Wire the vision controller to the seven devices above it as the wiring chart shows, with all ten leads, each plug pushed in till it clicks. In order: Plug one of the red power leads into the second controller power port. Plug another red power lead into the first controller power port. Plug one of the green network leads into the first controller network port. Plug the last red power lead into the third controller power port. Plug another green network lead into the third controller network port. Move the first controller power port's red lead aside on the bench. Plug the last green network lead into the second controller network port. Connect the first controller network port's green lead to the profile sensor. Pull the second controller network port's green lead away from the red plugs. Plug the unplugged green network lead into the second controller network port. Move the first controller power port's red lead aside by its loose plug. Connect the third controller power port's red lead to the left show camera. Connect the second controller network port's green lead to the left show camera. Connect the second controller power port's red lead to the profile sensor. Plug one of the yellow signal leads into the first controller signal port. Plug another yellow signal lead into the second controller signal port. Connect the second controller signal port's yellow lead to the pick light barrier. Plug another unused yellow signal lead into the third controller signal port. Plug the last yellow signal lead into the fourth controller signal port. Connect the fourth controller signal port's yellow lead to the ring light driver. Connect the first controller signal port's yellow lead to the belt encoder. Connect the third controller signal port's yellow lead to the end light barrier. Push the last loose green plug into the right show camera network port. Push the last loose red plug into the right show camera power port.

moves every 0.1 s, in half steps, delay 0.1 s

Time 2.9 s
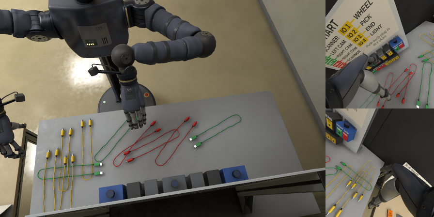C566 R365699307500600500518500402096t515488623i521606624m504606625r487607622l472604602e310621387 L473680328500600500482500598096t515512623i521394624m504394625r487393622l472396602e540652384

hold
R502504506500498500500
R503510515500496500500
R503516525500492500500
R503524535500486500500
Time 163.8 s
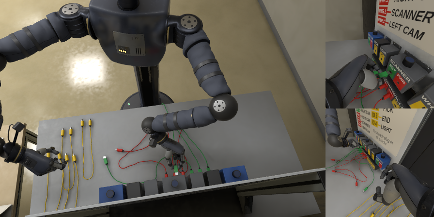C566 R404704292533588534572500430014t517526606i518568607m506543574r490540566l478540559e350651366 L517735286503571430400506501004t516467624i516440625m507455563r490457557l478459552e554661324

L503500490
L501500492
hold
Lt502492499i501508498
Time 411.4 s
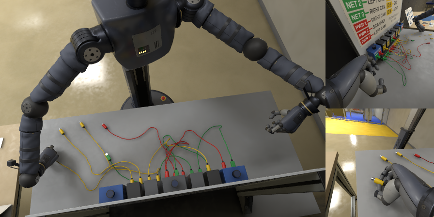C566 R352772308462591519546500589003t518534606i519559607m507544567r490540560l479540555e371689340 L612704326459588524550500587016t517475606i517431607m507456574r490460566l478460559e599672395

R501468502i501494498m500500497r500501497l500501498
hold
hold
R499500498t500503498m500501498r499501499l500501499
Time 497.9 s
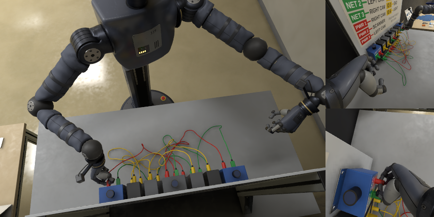C566 R446738268561564454426567495001t516536605i518559608m506545563r490543556l478542551e375697342 L612704326459588524550500587016t517475606i517431607m507456574r490460566l478460559e599672395

Rt501492501i499508500m500499506r500498508l501498507
Rt502490501i499510500m500499508r500499508l501499505
Rt501489502i499509500m500500502r500500506
Rt500495501i499504500m500500502r500500504l500500502
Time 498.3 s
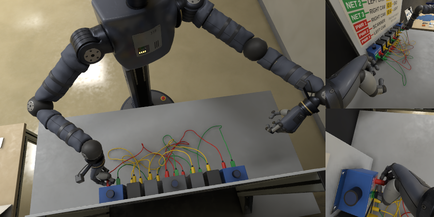C566 R446738268561564454426567495010t517529606i517566608m506543570r490540563l479540557e375697342 L612704326459588524550500587016t517475606i517431607m507456574r490460566l478460559e599672395

Rt500499500i499500500m500500503r500501504
Ri500499500m500500503l500500502
hold
Rm500501502r500500501e506516505
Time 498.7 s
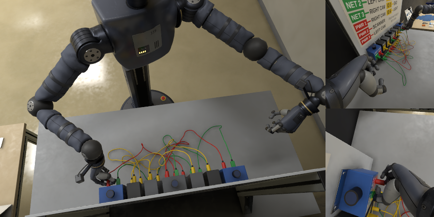C566 R446738268561564454426567495016t517525606i517569608m506543573r490540568l479539559e375697342 L612704326459588524550500587016t517475606i517431607m507456574r490460566l478460559e599672395

Rm500501502r499500500
R499504498e509518509
Rm500501502r500500499e511520512
R499502498m500501502r500500499e510520510
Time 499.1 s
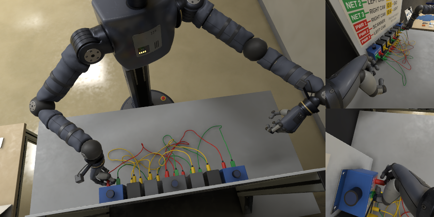C566 R446738268561564454426567495016t517525606i517569608m506543574r490540568l479540560e377700343 L612703326459588524550500587016t517475606i517431607m507456574r490460566l478460559e599672395

R490492500r500500499e504514512
R480478503r500500499e489498513
R465460506
R452446513500494500500m500499499
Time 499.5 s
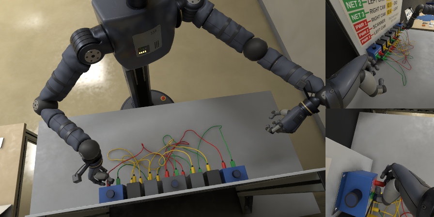C566 R444736268561564454426567495016t517525606i517569608m506544575r490540567l479540560e377702346 L612704326459588524550500587016t517475606i517431607m507456574r490460566l478460559e599672395

R455444520500482500500
R463448527500472500500
R474454536500466500500
R484460546500466500500t499496500i499504500
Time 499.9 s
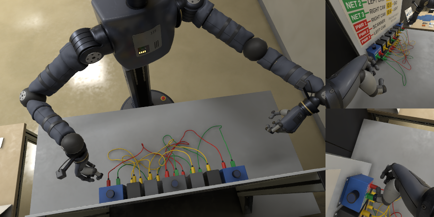C566 R434723274568564464428567484016t517525606i517569608m506543574r490540566l479540560e365691353 L612703326459588524550500587016t517475606i517431607m507456574r490460566l478460559e599672395

R489462550500466500500t498489502i498510502
R489460550500466500500
R489462550500470500500i499506501
R489468545500476500500
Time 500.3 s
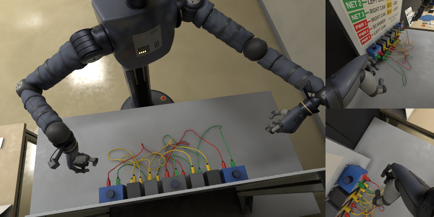C566 R431714285575564482434567466031t515515608i516578609m506543574r490540566l479540560e363693362 L612704326459588524550500587016t517475606i517431607m507456574r490460566l478460559e599672395

R493480528500486500500
hold
hold
hold
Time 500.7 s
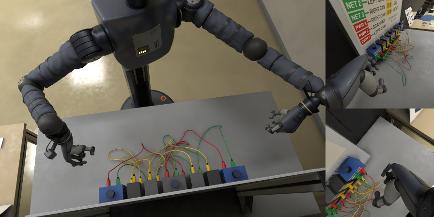C566 R430711291576564488437567460032t515514608i515579609m506543574r490540566l479540560e362694365 L612703326459588524550500587016t517475606i517431607m507456574r490460566l478460559e599672395

hold
hold
hold
hold
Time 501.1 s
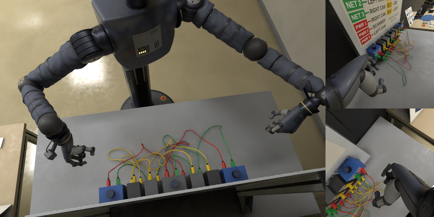C566 R430711291576564488437567460032t515514608i515579609m506543574r490540566l479540560e362694365 L612704326459588524550500587016t517475606i517431607m507456574r490460566l478460559e599672395

hold
hold
hold
hold
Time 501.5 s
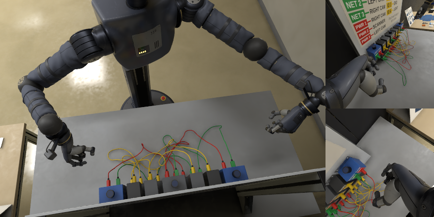C566 R430711291576564488437567460032t515514608i515579609m506543574r490540566l479540560e362694365 L612704326459588524550500587016t517475606i517431607m507456574r490460566l478460559e599672395

hold
hold
hold
hold
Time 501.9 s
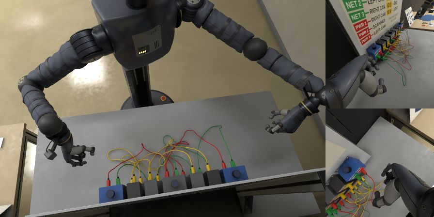C566 R430711291576564488437567460032t515514608i515579609m506543574r490540566l479540560e362694365 L612704326459588524550500587016t517475606i517431607m507456574r490460566l478460559e599672395

done
